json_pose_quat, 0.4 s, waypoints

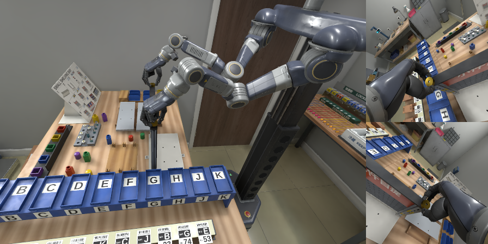R 644 -125 1190, 0 0 -100, 99 10 0, 21, tips 11 28 124, 24 62 124, 6 66 126, -10 43 56, -22 42 51. L 644 195 1190, 0 0 -100, -100 -10 0, 21, tips 18 -27 125, 24 -65 126, 6 -62 125, -10 -43 56, -22 -42 51. Base. Camera 657 729 1610, -18 -77 -61, -98 15 10
{"right": {"position": [0.644, -0.125, 1.190], "rotation": [0.001, 0.670, 0.743, -0.002], "gripper": 0.021, "thumb": [0.011, 0.028, 0.124], "index": [0.024, 0.062, 0.124], "middle": [0.006, 0.066, 0.126], "ring": [-0.010, 0.043, 0.056], "little": [-0.022, 0.042, 0.051]}, "left": {"position": [0.644, 0.195, 1.190], "rotation": [0.000, 0.741, -0.671, 0.001], "gripper": 0.021, "thumb": [0.018, -0.027, 0.125], "index": [0.024, -0.065, 0.126], "middle": [0.006, -0.062, 0.125], "ring": [-0.010, -0.043, 0.056], "little": [-0.022, -0.042, 0.051]}, "base": [0.000, 0.000, 0.000]}

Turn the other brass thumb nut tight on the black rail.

{"right": {"position": [0.644, -0.124, 1.190], "rotation": [0.001, 0.673, 0.740, -0.002], "gripper": 0.035, "thumb": [0.014, 0.021, 0.124], "index": [0.024, 0.070, 0.124], "middle": [0.006, 0.074, 0.125], "ring": [-0.010, 0.043, 0.059], "little": [-0.021, 0.040, 0.054]}, "left": {"position": [0.644, 0.196, 1.190], "rotation": [0.001, 0.740, -0.673, 0.001], "gripper": 0.035, "thumb": [0.016, -0.020, 0.124], "index": [0.023, -0.073, 0.126], "middle": [0.006, -0.071, 0.126], "ring": [-0.010, -0.041, 0.059], "little": [-0.022, -0.040, 0.055]}}
